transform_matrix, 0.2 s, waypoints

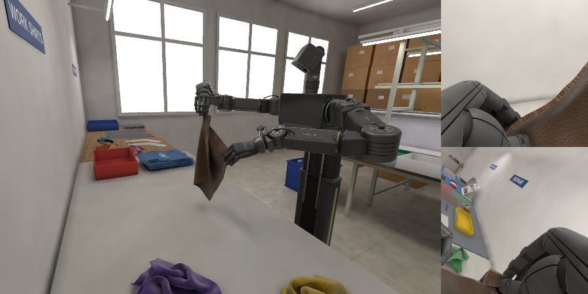R 589 -92 429, 23 43 -87, 41 77 49, 0, tips 16 37 103, 17 49 106, 3 46 105, -10 41 103, -24 43 92. L 570 68 277, 27 -65 -71, -96 -12 -26, 1, tips 14 -35 103, 18 -48 105, 4 -49 105, -10 -44 102, -23 -45 92. Base. Camera 987 729 514, -49 -84 -24, -87 49 3
right matrix: -0.882 0.415 0.225 0.589 0.472 0.769 0.432 -0.092 0.006 0.487 -0.873 0.429; gripper: 0.000; thumb: 0.016 0.037 0.103; index: 0.017 0.049 0.106; middle: 0.003 0.046 0.105; ring: -0.010 0.041 0.103; little: -0.024 0.043 0.092
left matrix: -0.084 -0.958 0.274 0.570 -0.752 -0.120 -0.649 0.068 0.654 -0.260 -0.710 0.277; gripper: 0.001; thumb: 0.014 -0.035 0.103; index: 0.018 -0.048 0.105; middle: 0.004 -0.049 0.105; ring: -0.010 -0.044 0.102; little: -0.023 -0.045 0.092
base: 0.000 0.000 0.000

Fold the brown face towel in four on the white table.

right matrix: -0.825 0.495 0.272 0.591 0.565 0.722 0.398 -0.106 0.001 0.483 -0.876 0.422; thumb: 0.015 0.052 0.096; index: 0.017 0.034 0.100; middle: 0.004 0.042 0.103
left matrix: -0.115 -0.949 0.293 0.575 -0.832 -0.069 -0.550 0.074 0.542 -0.307 -0.782 0.296; gripper: 0.000; thumb: 0.015 -0.051 0.096; index: 0.017 -0.038 0.101; middle: 0.004 -0.044 0.103; ring: -0.010 -0.043 0.102
